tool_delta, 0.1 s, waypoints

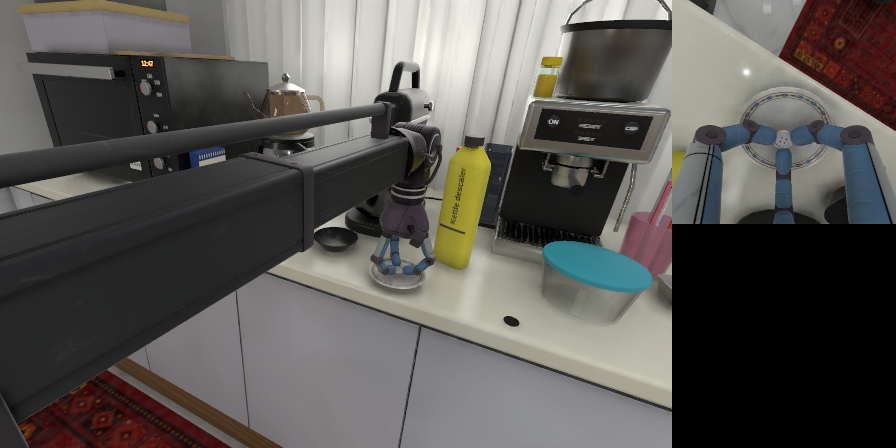R 135 358 578, 0 100 0, -89 0 45, 18, tips 0 -18 132, 14 8 132, -14 8 132. Camera 1154, 2 41 91, 100 -4 0

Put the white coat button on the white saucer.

R500500503500500500485t500505497i494495496m506496496
